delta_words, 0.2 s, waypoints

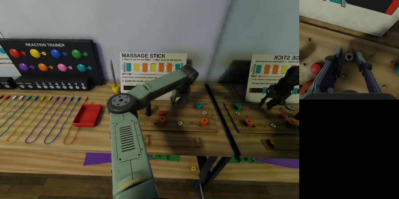R 157 587 631, -10 97 24, 97 4 23, 32. Base. Head 11 42. Camera 627, 0 67 75, 100 0 0

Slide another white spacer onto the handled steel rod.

R down 12 tipaway 0 close 3 B500500500 E500500
